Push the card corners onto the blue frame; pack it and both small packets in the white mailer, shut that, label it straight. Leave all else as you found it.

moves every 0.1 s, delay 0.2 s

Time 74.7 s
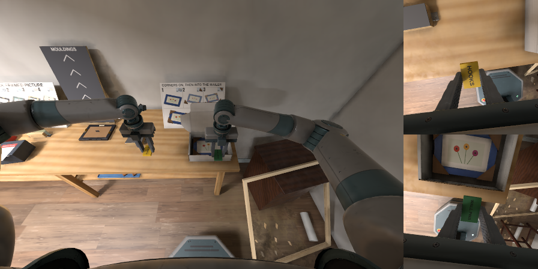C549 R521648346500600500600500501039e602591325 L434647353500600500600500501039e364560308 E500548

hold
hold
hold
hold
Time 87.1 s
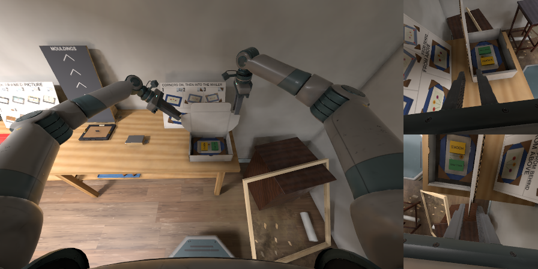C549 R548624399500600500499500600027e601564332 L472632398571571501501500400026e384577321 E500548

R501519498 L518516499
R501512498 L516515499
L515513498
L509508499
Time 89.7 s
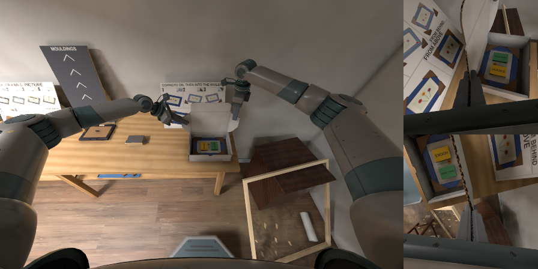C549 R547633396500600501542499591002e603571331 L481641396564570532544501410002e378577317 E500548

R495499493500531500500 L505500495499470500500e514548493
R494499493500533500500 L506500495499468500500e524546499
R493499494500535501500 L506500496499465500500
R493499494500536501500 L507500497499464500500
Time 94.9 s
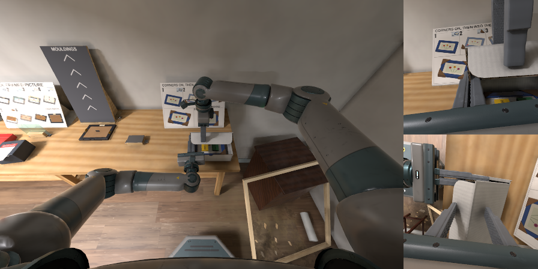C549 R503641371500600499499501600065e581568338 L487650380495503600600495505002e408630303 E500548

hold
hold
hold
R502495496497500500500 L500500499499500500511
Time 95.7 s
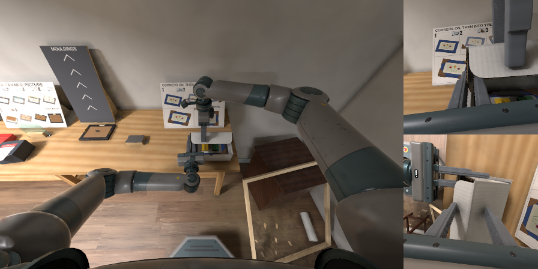C549 R504640371500600495499505600065e581568338 L487650379495503600600496505013e408630302 E500548

L502498478
L502498465e500508490
R500499498 L502497457e499510488
L498497457e496509487
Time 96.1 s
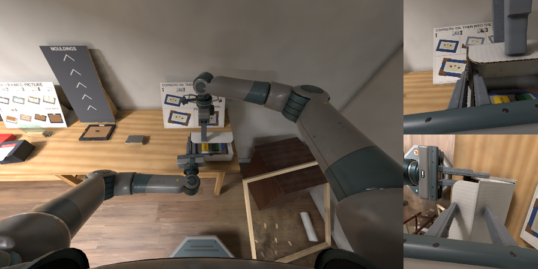C549 R504637368500599489499511599065e580567338 L487650375495504600600495505013e408631301 E500548

L492498462e492507486
L485498475e485502489
R500501499501500500500 L480499489500501500496e479495493
R500505496504500500500 L484503503495508502500e468483501
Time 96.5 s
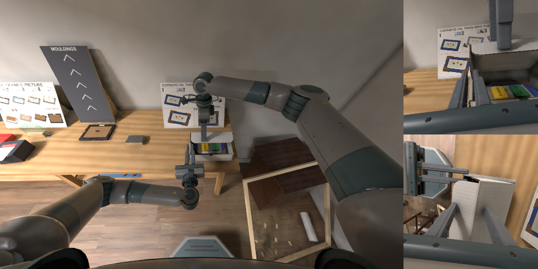C549 R504637368500599489499511599065e580567338 L486650361495504600600495505013e406634296 E500548

R500509492508500500500e509501498 L492507513490516504492e457468508
R501513489512500500500 L498511520484526506500e445449515
R501515489514501500500 L501514523480530506500e442437518
R501516489514500500500 L501516521483525505500e456446516
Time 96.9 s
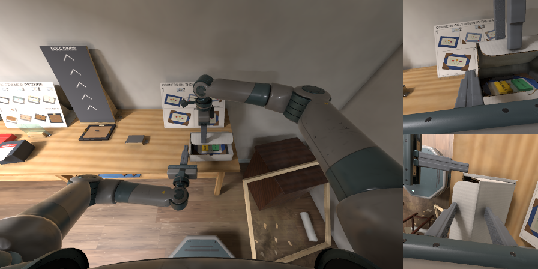C549 R504639367500600494499506600065e581568338 L481651363506511599600498494000e396629296 E500548

R500517489514500500500 L503516517488517503500
R500516490513500501500 L505515512
R501514491512500501500 L505514509497504501500
R501509493 L503513504
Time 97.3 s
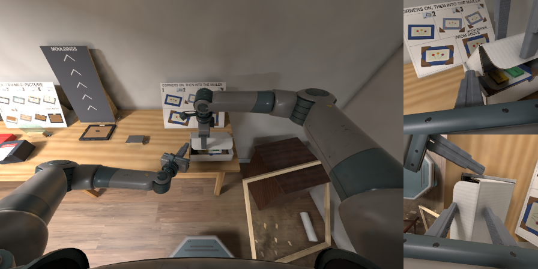C549 R504645364500599512500488599065e586569337 L482657370531529591595500468000e381612301 E500548

L501511501
R500501498 L501507499
hold
hold
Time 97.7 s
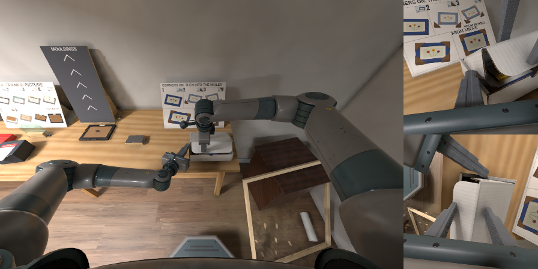C549 R504648362500598520500480598065e588572336 L483661372532530590594500466000e381612301 E500548

R500500499500500500500 L501506499
R500501500 L501507499
R501504504501500500500
R501508508 L501507499
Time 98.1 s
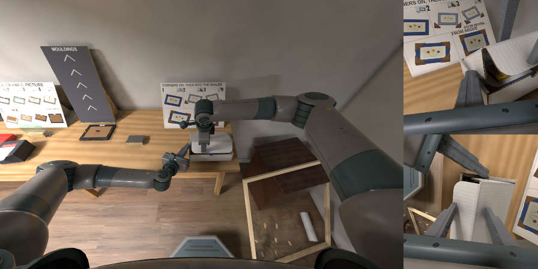C549 R504648362500598520500480598065e587572337 L483661372533529590594500466000e381613301 E500548

R501510513499500500500
R501510516497500500495
R501509517496500500500 L500507499
R501508516495500500500
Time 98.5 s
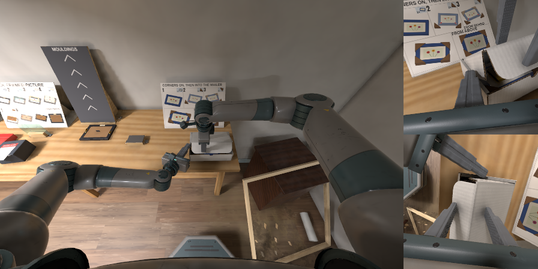C549 R504650365500598520500480598065e587573337 L483661373533529590594500466000e382613301 E500548

R501506511
hold
R501502504
hold
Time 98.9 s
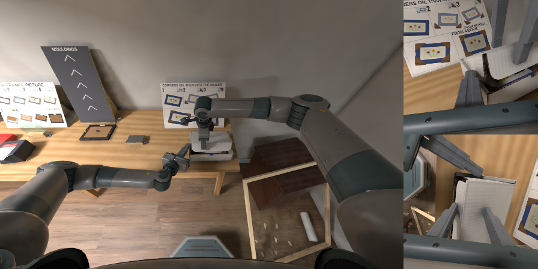C549 R504652369500599514499486599061e585574337 L483661373533529590594500466000e382613301 E500548

hold
hold
hold
hold
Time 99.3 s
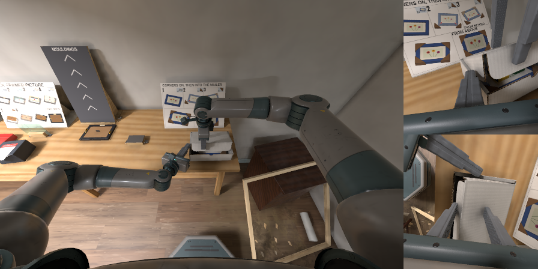C549 R504653369500599514499486599061e585574337 L483661373533529590594500466000e382613301 E500548

R503502503503500500497
R504505503505499500500
R505509501508499500500
R505513499509499500506
R504515496508500500500
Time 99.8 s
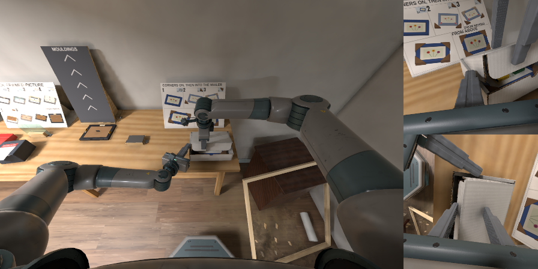C549 R504653370500599517499483599059e585574337 L483661373533529590594500466000e382613301 E500548

R504515495505500500500
R502510496
hold
hold
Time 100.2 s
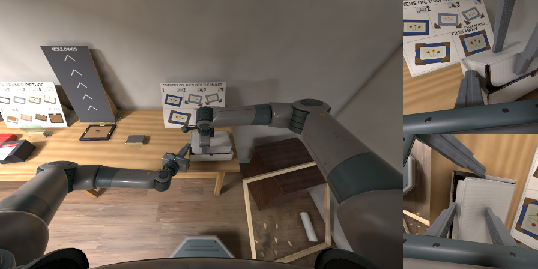C549 R504657368499597526498474597066e587577336 L483661373533529590594500466000e382613301 E500548

hold
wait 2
R503500493
R503499486498501500488e502498500
R503502482496501500500
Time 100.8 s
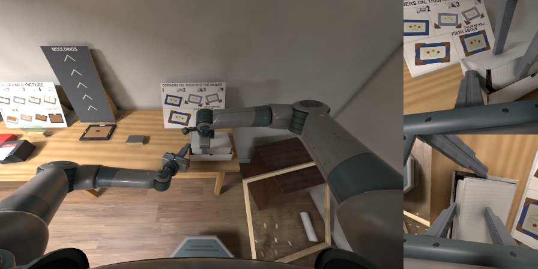C549 R504658368499596526498474596066e587578336 L483661373533529590594500466000e382613301 E500548

R502507481494500500500
R501513486
R501516491
R501515495
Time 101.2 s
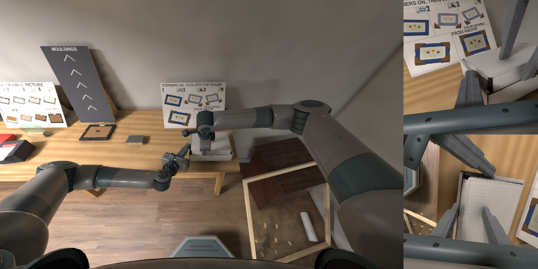C549 R505659363499597523499477597054e588578335 L483661373533529590594500466000e381613301 E500548

R501512497
hold
R500504499499500500500
hold
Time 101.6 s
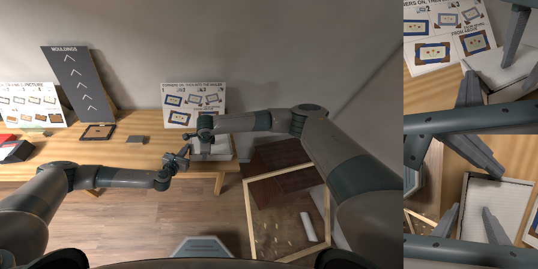C549 R505664361499598522498478598054e588581335 L483661373533529590594500466000e382613301 E500548

hold
hold
R500492499 L498499498
R500481499 L494490497e493488504
R500466500 L485476492e483480501
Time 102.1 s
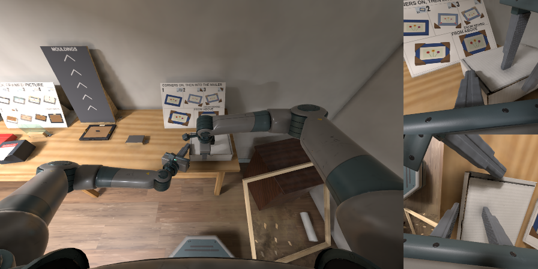C549 R505664361499598521498479598054e587581335 L483661373533529590594500466000e381613301 E500548

R501457499 L475463488499500501516e472473495
R500458498 L467454487e464467489
R501467498 L459452490500500500530e458461484
R500480499 L451458495e455458477
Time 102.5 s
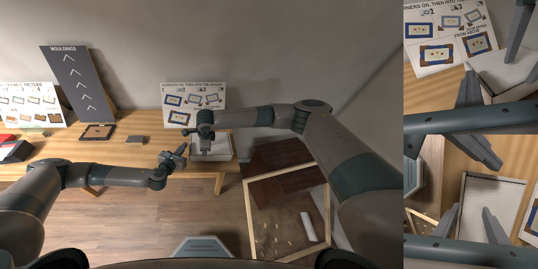C549 R504655360499598521498479598054e588576335 L478655370532531589594500466000e376608300 E500548

L445468498e454458469
L443480499e457463463
L446488498e463469462
L456494498
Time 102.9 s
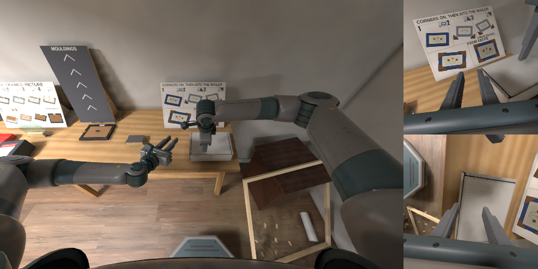C549 R505647361499598521498479598054e589571336 L462640368532531589594500466030e361594293 E500548

L469496499
L483498499
L493499500
hold
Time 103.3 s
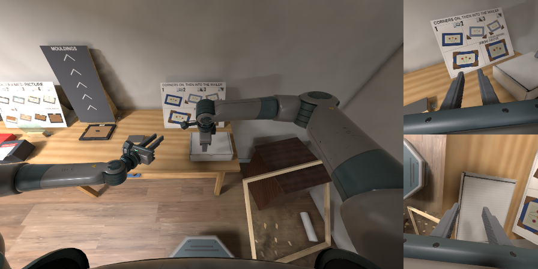C549 R505647361499598521498479598054e589571336 L446638368533531589594500466030e350585281 E500548

hold
hold
hold
B499505500
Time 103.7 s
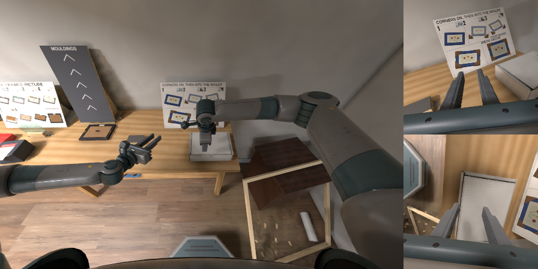C549 R505647361499598521498479598054e589571336 L444638368533531589594500466030e349584279 E500548

B498514500
B496524499
R497499498 B494533499
B492541500
